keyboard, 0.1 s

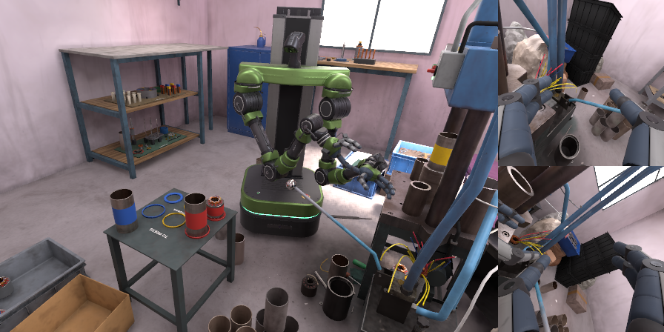R 415 438 963, 54 4 -84, -30 -92 -24, 93, tips 0 -56 146, 12 55 147, -12 54 146. L 516 554 934, -5 14 -99, -97 -26 1, 86, tips 0 52 145, 12 -51 147, -12 -51 147. Base. Camera 1119, 2 45 89, 100 -4 0

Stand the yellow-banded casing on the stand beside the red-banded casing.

R> d24 r11 w9 i4 q3 l5
